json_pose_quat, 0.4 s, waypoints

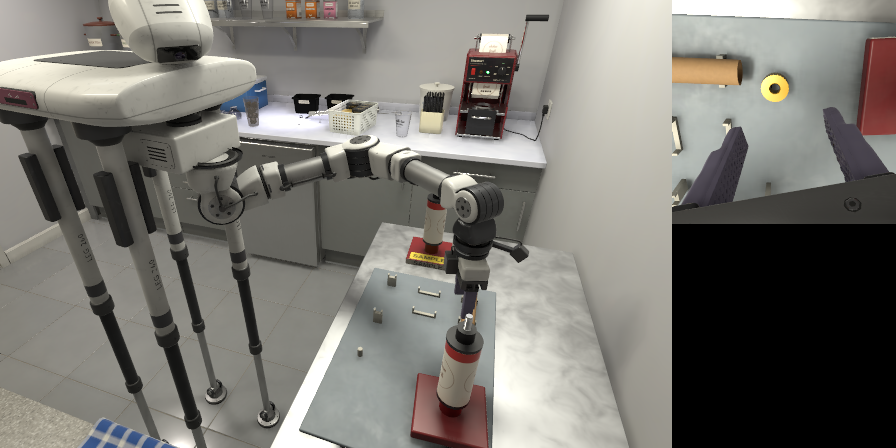R 825 25 144, 3 1 -100, 36 -93 0, 62. Base. Camera 872 -641 687, -39 77 -50, 90 44 -1
{"arm": {"position": [0.825, 0.025, 0.144], "rotation": [0.003, -0.983, -0.186, -0.014], "gripper": 0.062}, "base": [0.000, 0.000, 0.000]}

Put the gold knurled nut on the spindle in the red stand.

{"arm": {"position": [0.826, 0.038, 0.059], "rotation": [0.000, -0.975, -0.222, 0.002]}}
